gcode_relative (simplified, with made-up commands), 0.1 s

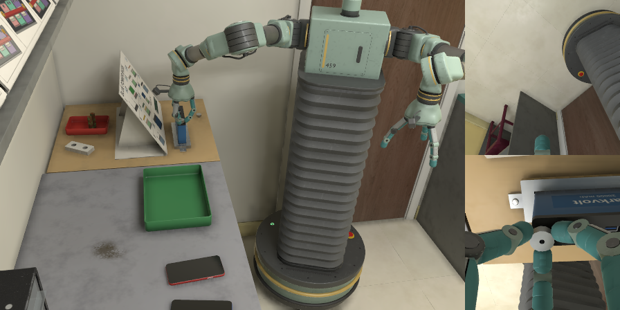R 274 -568 116, 0 -2 -100, -98 21 0, 18, tips 0 -18 147, 15 9 147, -14 8 147. L 534 199 258, 0 0 -100, 0 -100 0, 142, tips 0 82 147, 71 -41 147, -71 -41 147. Base. Camera 1713 -145 929, -83 -13 -54, -18 98 3

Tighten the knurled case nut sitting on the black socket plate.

T1 G91 G1 X0.0 Y0.0 Z0.0 A0.0 B0.0 C-1.0 S1.7
